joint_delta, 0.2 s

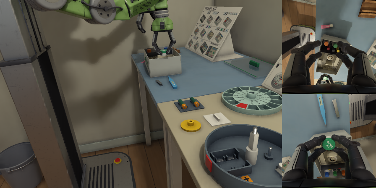R joints -31 -8 64 48 131 132 -4, 458 31 923, 0 -1 -100, -98 22 0, 14, tips 19 -15 146, 18 14 146, -18 14 146, -18 -15 146. L joints 15 -28 83 60 66 -155 -121, 439 293 995, -1 0 -100, 99 14 -1, 42, tips 18 29 146, 18 -29 146, -18 -29 146, -18 29 146. Torso joints 779. Base. Camera 229 -894 1147, 10 91 -41, 98 -15 -11

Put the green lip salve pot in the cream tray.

R467566445466536452505486t500506498i500488495m500488495r500513494 L500500499500500501500499i500500500m500500500r500500500 B500500500
